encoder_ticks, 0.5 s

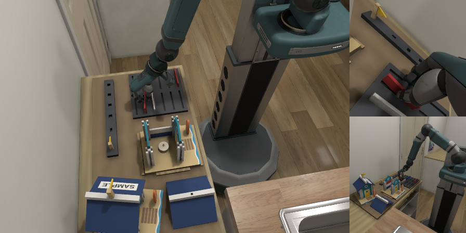R joints 90 53 109 -14 3, 80 -532 922, 3 9 -100, -3 -100 -9, 2, tips 16 38 125, 21 57 125, 4 55 126. Torso joints 807. Base. Camera 716 -543 1741, -54 11 -83, 19 98 1
3068,2649,3292,1891,2078,2,16,38,125,21,57,125,4,55,126,807,0,0,2048

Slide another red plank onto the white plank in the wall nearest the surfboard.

3050,2555,3306,2038,2300,0,16,43,124,21,55,125,4,53,125,807,0,0,2048
